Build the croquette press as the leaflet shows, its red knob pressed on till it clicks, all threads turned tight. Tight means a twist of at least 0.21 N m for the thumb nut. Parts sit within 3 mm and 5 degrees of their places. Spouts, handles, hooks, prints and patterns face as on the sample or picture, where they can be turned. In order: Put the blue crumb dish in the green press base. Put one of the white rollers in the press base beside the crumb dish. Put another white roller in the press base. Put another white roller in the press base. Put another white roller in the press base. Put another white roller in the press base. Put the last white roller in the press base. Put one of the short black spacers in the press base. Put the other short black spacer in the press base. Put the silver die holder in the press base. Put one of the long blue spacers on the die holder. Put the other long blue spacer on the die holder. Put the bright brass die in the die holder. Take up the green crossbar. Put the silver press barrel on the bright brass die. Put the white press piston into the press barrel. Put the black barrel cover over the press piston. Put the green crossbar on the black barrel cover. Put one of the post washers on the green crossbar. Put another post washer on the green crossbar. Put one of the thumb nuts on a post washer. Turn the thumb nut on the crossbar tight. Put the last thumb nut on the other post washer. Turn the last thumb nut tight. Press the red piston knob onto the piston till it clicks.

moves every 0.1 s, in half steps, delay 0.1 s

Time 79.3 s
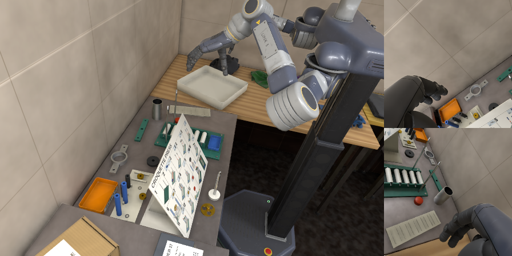C540 R566652598500600500414500449027t515526624i524568626m506568625r490540566l478539560e661615601 L524606447500600500597500476096t515512623i521394624m504394625r487393622l472396602e567587370

Le494504504
Le482524509
Le469546518
Le465548526
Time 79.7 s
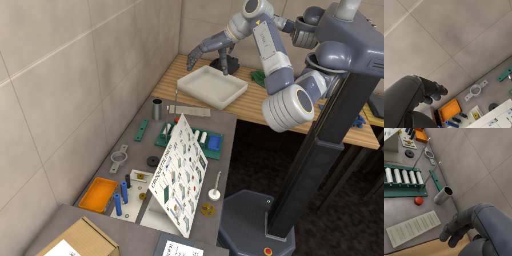C540 R566652598500600500414500449027t515526624i524568626m506568625r490540566l478539560e661615601 L524605447500600500597500476096t515512623i521394624m504394625r487393622l472396602e563592372

Le475532521
hold
hold
hold
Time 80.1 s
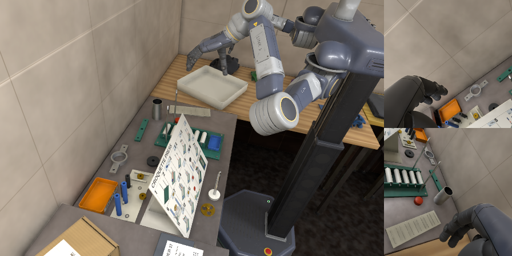C540 R566652598500600500414500449027t515526624i524568626m506568625r490540566l478539560e661615601 L524606447500600500597500476096t515512623i521394624m504394625r487393622l472396602e560597375

L504498498 B502502498
B506509494
B513518487
B520527480
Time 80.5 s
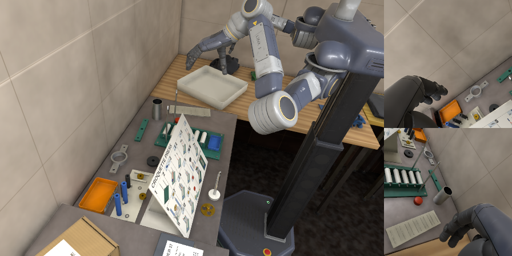C540 R566653597500600500413500451027t515526624i524568626m506568625r490540566l478539560e660615597 L520605447500600499596500473096t515512623i521394624m504394625r487393622l472396602e555597373

B527535474
B532542469
B536547465
B538550463
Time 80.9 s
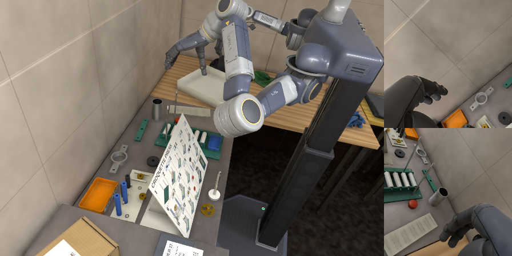C540 R559652589500600500409500459027t515526624i524568626m506568625r490540566l478539560e653615582 L500606444500600500594500465096t515512623i521394624m504394625r487393622l472396602e528597368

B538550462
L504498501 B538549462
B537547464
B534544467
